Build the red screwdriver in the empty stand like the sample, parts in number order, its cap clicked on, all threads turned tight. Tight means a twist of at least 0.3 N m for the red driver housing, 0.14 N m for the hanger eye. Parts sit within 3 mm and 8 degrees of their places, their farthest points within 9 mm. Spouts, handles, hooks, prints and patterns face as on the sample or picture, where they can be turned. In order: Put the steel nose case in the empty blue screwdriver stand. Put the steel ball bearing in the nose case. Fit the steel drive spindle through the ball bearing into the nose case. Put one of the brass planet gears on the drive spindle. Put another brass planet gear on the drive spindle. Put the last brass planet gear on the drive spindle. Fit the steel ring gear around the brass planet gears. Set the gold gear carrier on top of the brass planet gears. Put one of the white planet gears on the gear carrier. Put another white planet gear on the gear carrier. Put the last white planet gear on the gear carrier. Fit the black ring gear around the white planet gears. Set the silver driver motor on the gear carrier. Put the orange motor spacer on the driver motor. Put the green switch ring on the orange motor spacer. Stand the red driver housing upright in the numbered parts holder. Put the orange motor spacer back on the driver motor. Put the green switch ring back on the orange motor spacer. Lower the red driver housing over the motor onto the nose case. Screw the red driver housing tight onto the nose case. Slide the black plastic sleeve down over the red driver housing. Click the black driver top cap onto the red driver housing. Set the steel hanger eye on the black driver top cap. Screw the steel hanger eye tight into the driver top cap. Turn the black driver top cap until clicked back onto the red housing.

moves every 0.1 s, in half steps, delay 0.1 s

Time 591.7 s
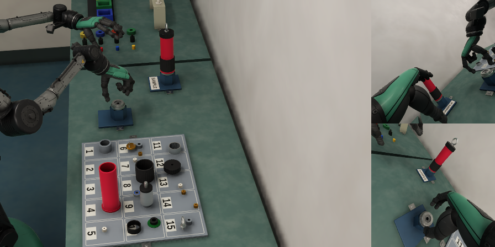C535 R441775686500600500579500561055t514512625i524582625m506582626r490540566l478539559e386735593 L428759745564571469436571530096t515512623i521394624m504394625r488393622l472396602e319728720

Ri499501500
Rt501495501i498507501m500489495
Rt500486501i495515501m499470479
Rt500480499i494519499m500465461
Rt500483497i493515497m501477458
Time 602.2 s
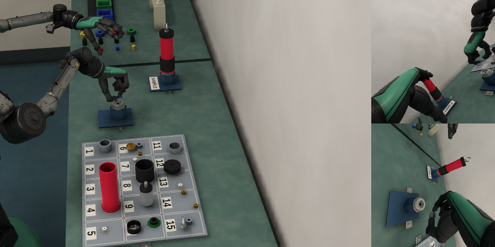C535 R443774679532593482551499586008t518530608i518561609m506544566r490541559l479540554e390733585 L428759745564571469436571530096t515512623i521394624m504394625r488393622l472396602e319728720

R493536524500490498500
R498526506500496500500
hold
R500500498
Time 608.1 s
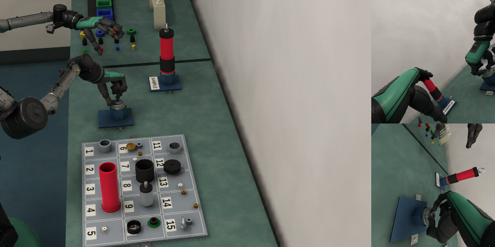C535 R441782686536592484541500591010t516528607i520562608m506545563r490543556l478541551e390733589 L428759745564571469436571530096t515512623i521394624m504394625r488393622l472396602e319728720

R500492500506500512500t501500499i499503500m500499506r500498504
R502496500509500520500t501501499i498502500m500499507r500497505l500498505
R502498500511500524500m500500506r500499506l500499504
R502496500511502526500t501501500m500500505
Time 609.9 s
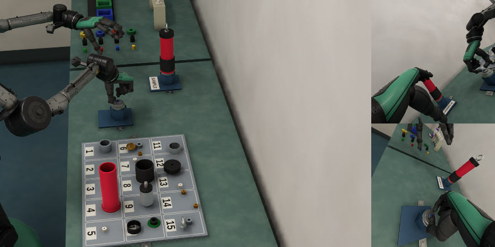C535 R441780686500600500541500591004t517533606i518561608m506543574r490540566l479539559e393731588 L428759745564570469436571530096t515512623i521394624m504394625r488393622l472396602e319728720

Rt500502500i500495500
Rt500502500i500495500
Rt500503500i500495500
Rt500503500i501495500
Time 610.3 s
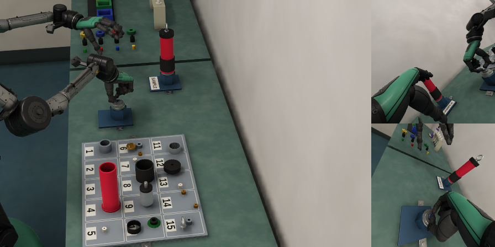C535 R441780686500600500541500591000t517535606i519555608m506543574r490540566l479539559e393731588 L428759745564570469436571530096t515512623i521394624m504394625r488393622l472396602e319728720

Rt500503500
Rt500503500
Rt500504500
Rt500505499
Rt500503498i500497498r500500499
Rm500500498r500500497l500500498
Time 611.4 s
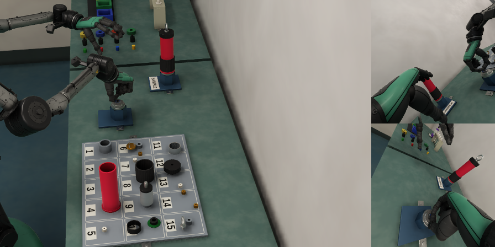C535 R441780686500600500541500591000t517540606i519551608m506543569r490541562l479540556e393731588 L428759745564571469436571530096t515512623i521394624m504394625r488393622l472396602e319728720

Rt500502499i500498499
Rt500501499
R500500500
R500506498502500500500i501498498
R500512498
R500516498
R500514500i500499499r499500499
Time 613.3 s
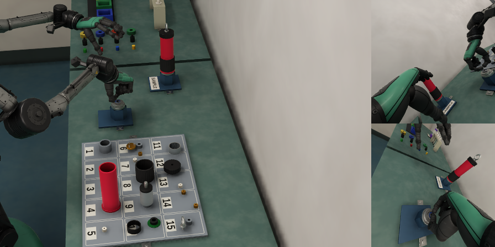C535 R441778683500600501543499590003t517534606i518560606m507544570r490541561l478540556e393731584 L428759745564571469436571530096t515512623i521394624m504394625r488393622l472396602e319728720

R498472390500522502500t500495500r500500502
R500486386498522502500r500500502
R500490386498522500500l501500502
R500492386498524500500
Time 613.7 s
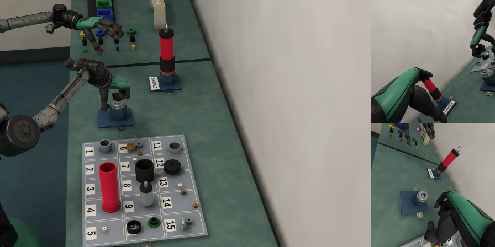C535 R441771662500600501556499583023t516521607i516573608m507544574r490540565l478540558e389731565 L428759745564570469436571530096t515512623i521394624m504394625r488393622l472396602e319728720

R500492384500524502500
R500494384500524502500
R500494384498524500500
R500494386498524500500
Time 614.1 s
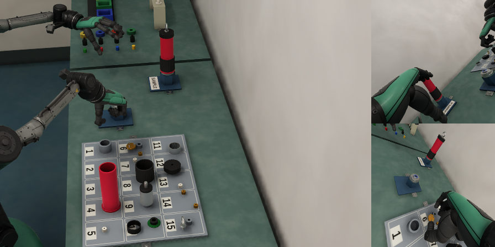C535 R441770638500600501569499572023t517520606i516573608m507544574r490540566l479540559e383725545 L428759745564570469436571530096t515512623i521394624m504394625r488393622l472396602e319728720

R500494386498524500500
R498496388498522502500
R498502392500522502500
R500512396500522500500
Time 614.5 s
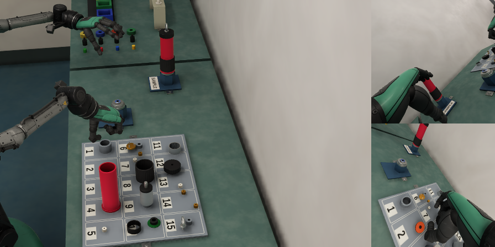C535 R440769614500600501580499560023t517520606i516573608m507544574r490540566l479540559e375713528 L428759745564570469436571530096t515512623i521394624m504394625r488393622l472396602e319728720

R500524406498520500500
R500534434498512500500
R499536466498506500500
R500522488
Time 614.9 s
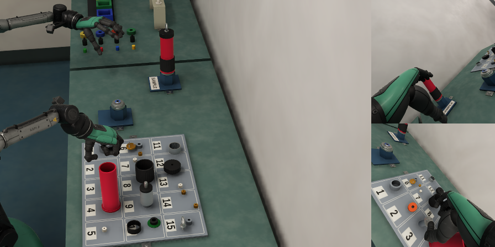C535 R440773596500600501587499549023t517520606i516573608m507544574r490540566l479540559e364707520 L428759745564570469436571530096t515512623i521394624m504394625r488393622l472396602e319728720

R500508498
hold
hold
R500500500
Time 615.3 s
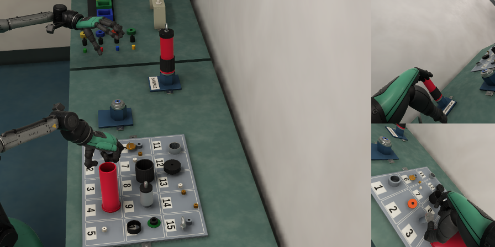C535 R440776595500600500588500548023t517520606i516573608m507544574r490540566l479540559e363708521 L428759745564571469436571530096t515512623i521394624m504394625r488393622l472396602e319728720

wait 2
R504512498
R508526496500502500500
R506532496
R502528498
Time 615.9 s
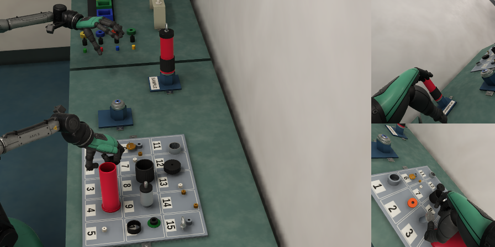C535 R441779594500600500588500548023t517520606i516573608m507544574r490540566l479540559e364709521 L428759745564570469436571530096t515512623i521394624m504394625r488393622l472396602e319728720

R500518500
hold
hold
hold
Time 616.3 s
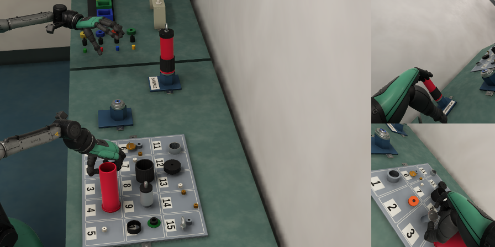C535 R441783594500600500588500547023t517520606i516573608m507544574r490540566l479540559e364711523 L428759745564571469436571530096t515512623i521394624m504394625r488393622l472396602e319728720

Rt501505500i501495500
hold
Ri500495500
Rt500502500i500495500
Ri501495500
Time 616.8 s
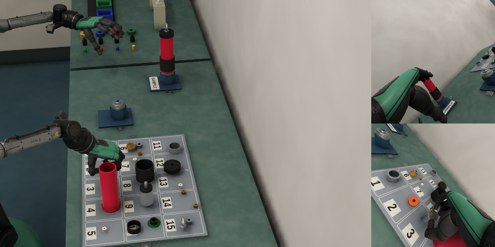C535 R441783594500600500588500547016t517525606i517568608m507544574r490540566l479540559e364711523 L428759745564571469436571530096t515512623i521394624m504394625r488393622l472396602e319728720

Rt500499500i501495500
Rt500500499i500499499
Rt500503498i500498498m500500498r500500498l500500499
Rt500504498i500498498m500500497r500500497l500500497
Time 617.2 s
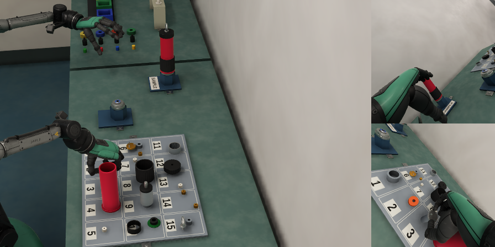C535 R441783594500600500588500547015t517524606i518565608m507544574r490540566l479540559e364711523 L428759745564570469436571530096t515512623i521394624m504394625r488393622l472396602e319728720

Rt500504499i501495499m500500497r500500497
Rm500500497r500500497l501501498
Ri501494498m500500497r500500497l501501498
Rm500500497r500500497l501501498
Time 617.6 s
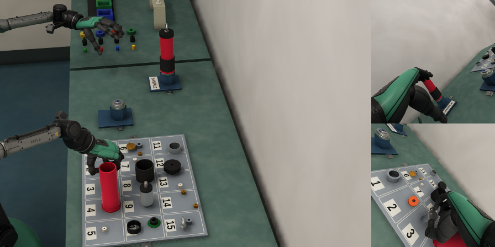C535 R441783594500600500588500547014t518526607i518566608m507544570r490540562l479540556e364711523 L428759745564570469436571530096t515512623i521394624m504394625r488393622l472396602e319728720

hold
Rm500500497r500501497l500500498
R500492500
R500476500m500500497r500501498l500500498
R500460500
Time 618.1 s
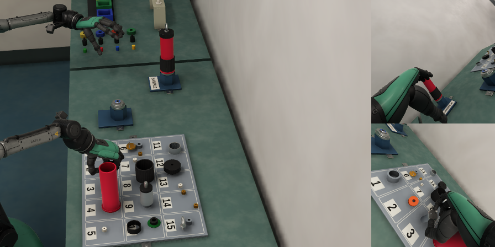C535 R441782594500600500588500547014t518526607i517566608m507544566r490541559l479541553e364711522 L428759745564570469436571530096t515512623i521394624m504394625r488393622l472396602e319728720

R500450500m500501499r500501498l500501499e507472486
R500448500
R500448500
R500448502
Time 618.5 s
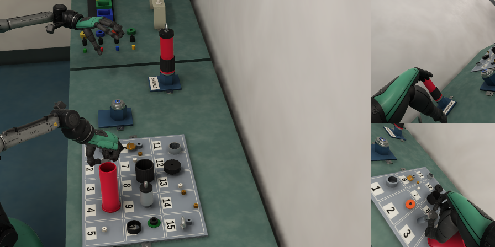C535 R441773594500600500588500547014t518526607i517566608m507545564r490542557l478542552e364706520 L428759745564570469436571530096t515512623i521394624m504394625r488393622l472396602e319729720

R500446504
R499448524
R500454558
R501464586
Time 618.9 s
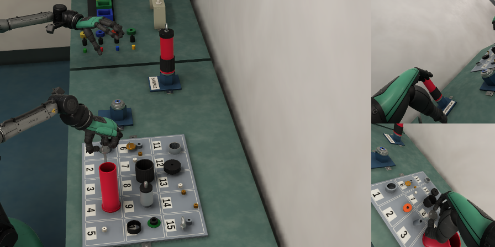C535 R441762596500600500588500547014t518526607i517566608m507545564r490542557l478542551e365704519 L428759745564570469436571530096t515512623i521394624m504394625r488393622l472396602e319729720

R502476596e579508537
R502488596e556554558
R502496604e541586581
R498498612502498500500e538590597
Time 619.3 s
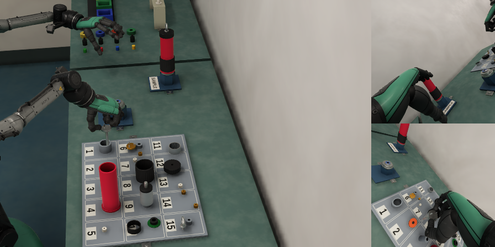C535 R442757614500600500588500547014t518526607i517566608m507545564r490542557l478542551e380707527 L428759745564571469436571530096t515512623i521394624m504394625r488393622l472396602e319728720

R500496616
R500498616
R500498616
R498498616
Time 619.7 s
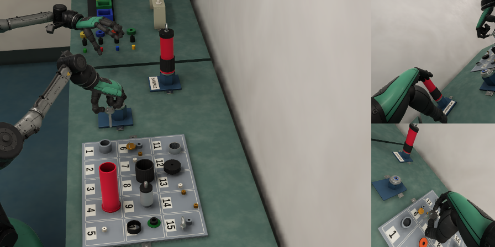C535 R442757637500600500588500548014t518526607i517566608m507545564r490542557l478542551e387724547 L428759745564571469436571530096t515512623i521394624m504394625r488393622l472396602e319728720

R498498614
R500500612
R500504612502498498500
R500510610
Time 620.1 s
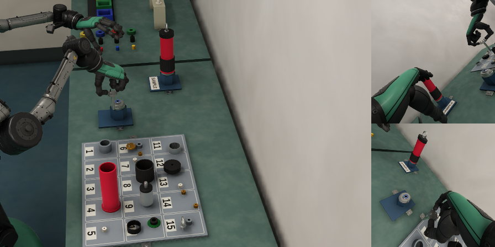C535 R441757661499600500588500548014t518526607i517566608m507545564r490542557l478542551e392730570 L428759745564571469436571530096t515512623i521394624m504394625r488393622l472396602e319728720

R500520604
R499530588
R500538554
R501536522
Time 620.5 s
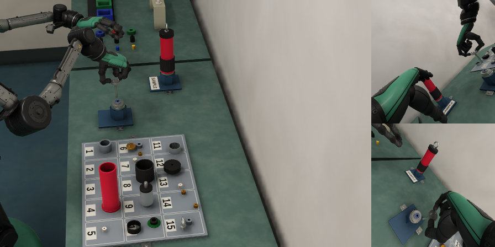C535 R441761682500600500587500549014t518526607i517566608m507545564r490542557l478542551e393731590 L428759745564571469436571530096t515512623i521394624m504394625r488393622l472396602e319728720

R500522504
hold
hold
hold
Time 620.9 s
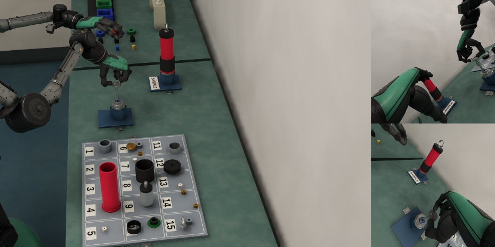C535 R441766686500600501587499549014t518526607i517566608m507545564r490542557l478542551e392731593 L428759745564571469436571530096t515512623i521394624m504394625r488393622l472396602e319728720

hold
hold
hold
R500502498
R500504498
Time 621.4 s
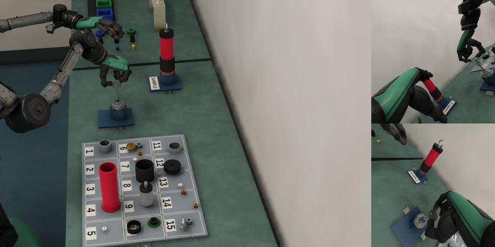C535 R441766686500600501587499549014t518526607i517566608m507545564r490542557l478542551e392731592 L428759745564570469436571530096t515512623i521394624m504394625r488393622l472396602e319728720

R500508498
R500510500
hold
hold
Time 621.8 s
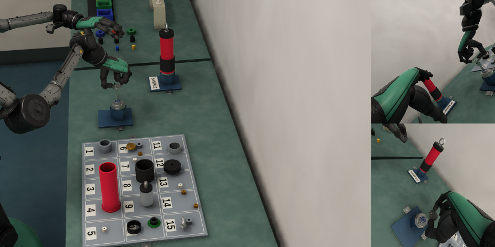C535 R441767685500600501587499549014t518526607i517566608m507545564r490542557l478542551e392732592 L428759745564570469436571530096t515512623i521394624m504394625r488393622l472396602e319728720

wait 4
R500516498t499508496i502490495m500500501r500500501l500499501
R500532498t500515493i503484491e500502496
R498548498t501519491i504480488
R500556498t501521491i504478488m500500499r499501499l500501499
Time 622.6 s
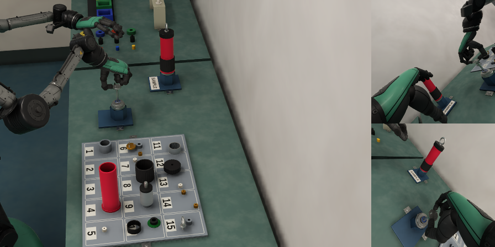C535 R441769685501600501587499549014t517526606i517566608m507545565r490542557l478541552e392732592 L428759745564570469436571530096t515512623i521394624m504394625r488393622l472396602e319728720

R500556498
R498546500t502514494i502490496m500500501
R498546496t502510496i500493499r500501499
R498536498t501506497i500497501
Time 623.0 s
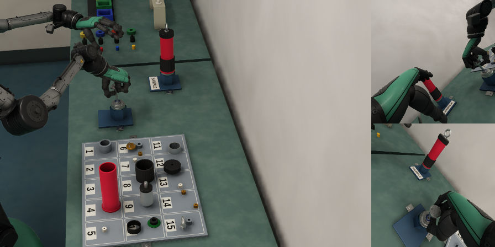C535 R441777685500600501587499549000t517535604i520554602m507545563r490543557l478542551e390733592 L428759745564570469436571530096t515512623i521394624m504394625r488393622l472396602e319728720

R498530500t501502499i500499501m500500499
R498524502t501498501i500500501
Rt500495502i500501501
Rt500500502i500497501
